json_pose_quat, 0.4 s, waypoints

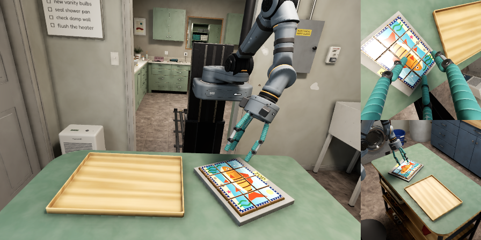R 523 4 127, 18 -42 -89, 34 -82 46, 76. Base. Camera 1117 -240 475, -93 6 -37, 4 100 6
{"arm": {"position": [0.523, 0.004, 0.127], "rotation": [0.232, 0.953, 0.189, 0.048], "gripper": 0.076}, "base": [0.000, 0.000, 0.000]}

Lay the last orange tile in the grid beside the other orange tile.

{"arm": {"position": [0.490, 0.003, 0.184], "rotation": [0.233, 0.953, 0.188, 0.045]}}
